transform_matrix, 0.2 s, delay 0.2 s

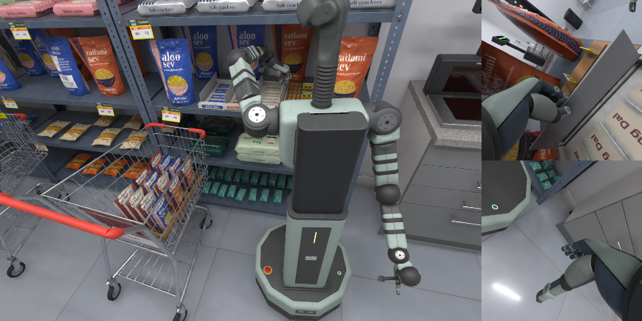R -213 -355 482, -19 -13 -97, 94 -30 -15, 81, tips 13 -10 103, 18 89 104, 3 90 105, -11 90 102. L 591 90 1001, 11 -14 -98, 18 98 -12, 0, tips 13 -33 104, 20 -45 105, 5 -45 105, -8 -36 47. Base. Camera -725 169 1631, 74 11 -67, 8 -99 -8
right matrix: 0.273 0.943 -0.191 -0.213 0.946 -0.299 -0.127 -0.355 -0.177 -0.146 -0.973 0.482; gripper: 0.081; thumb: 0.013 -0.010 0.103; index: 0.018 0.089 0.104; middle: 0.003 0.090 0.105; ring: -0.011 0.090 0.102
left matrix: -0.977 0.184 0.112 0.591 0.168 0.976 -0.139 0.090 -0.134 -0.117 -0.984 1.001; gripper: 0.000; thumb: 0.013 -0.033 0.104; index: 0.020 -0.045 0.105; middle: 0.005 -0.045 0.105; ring: -0.008 -0.036 0.047
base: 0.000 0.000 0.000

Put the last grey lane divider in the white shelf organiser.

right matrix: 0.273 0.943 -0.190 -0.213 0.946 -0.299 -0.127 -0.355 -0.177 -0.145 -0.973 0.482
left matrix: -0.977 0.183 0.112 0.588 0.167 0.976 -0.139 0.090 -0.135 -0.117 -0.984 0.998; thumb: 0.013 -0.042 0.100; index: 0.019 -0.039 0.103; middle: 0.004 -0.041 0.103
